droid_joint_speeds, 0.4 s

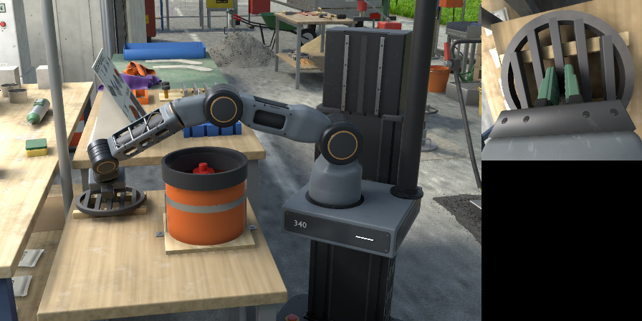R joints 59 66 53 -40 64 -77, 292 -587 40, -47 -35 -81, -60 80 1, 13. Torso joints 384. Base. Camera 1423 443 668, -83 -45 -33, -47 88 0

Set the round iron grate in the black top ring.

[0.00, -0.19, 0.05, 0.04, 0.11, -0.09, 1.00, 0.001, 0.000, 0.000, 0.000]
